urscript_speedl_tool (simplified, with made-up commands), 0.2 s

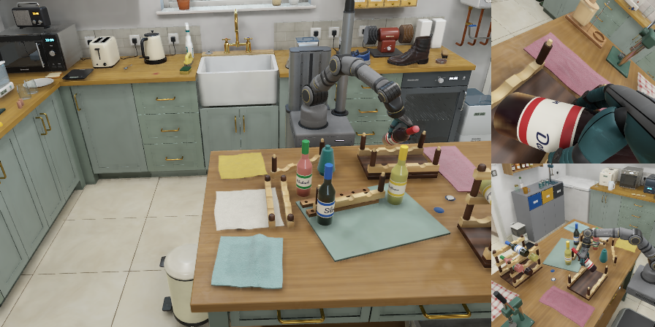R 575 737 1418, -18 98 13, 98 18 -2, 49, tips 11 9 105, 20 72 106, 5 70 105. Base. Camera 908, -2 51 86, 100 4 0

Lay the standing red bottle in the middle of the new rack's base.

speedl(in_tool([0.073, 0.048, 0.088, 0.16, 0.73, 0.05]), a=5)
rq_move(148)
set_thumb([0.000, 0.000, 0.000])
set_index([0.000, 0.000, 0.000])
set_middle([0.000, 0.000, 0.000])
set_base([0.000, 0.000, 0.00])
